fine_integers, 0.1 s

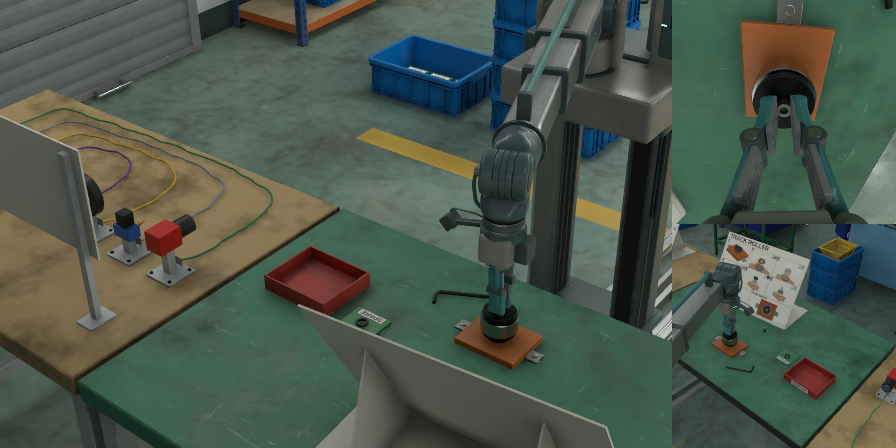R 809 294 82, 0 0 -100, -99 -11 0, 11. Base. Camera 1977 998 1077, -63 -56 -53, -64 76 -4
80940,29447,8214,23433,-20903,-33,1062,0,0,0

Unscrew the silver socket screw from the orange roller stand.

80930,29450,8200,29061,-11880,-23,611,-8,2,0
